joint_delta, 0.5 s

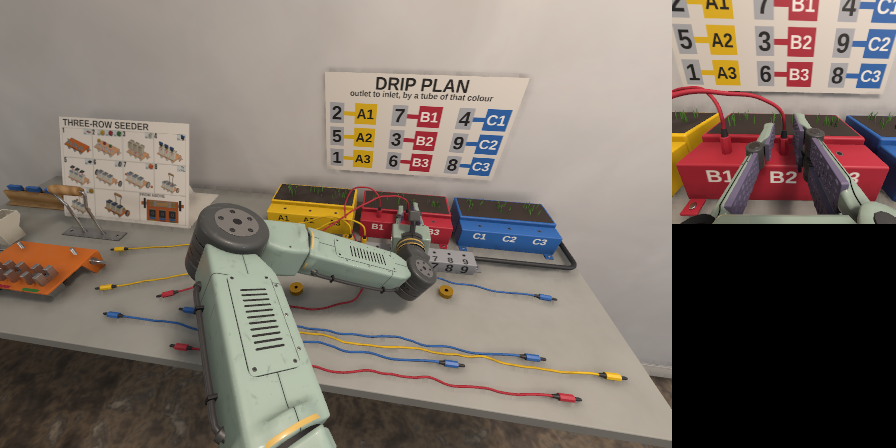R joints -41 100 116 114 8 -72 60, 899 -76 93, 100 0 -5, 0 -100 2, 22. Torso joints 609. Base. Head 9 38. Camera 241 14 551, 78 12 -62, 16 -99 0

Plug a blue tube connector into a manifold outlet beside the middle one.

R472522494595491439505500 T499 B500500500
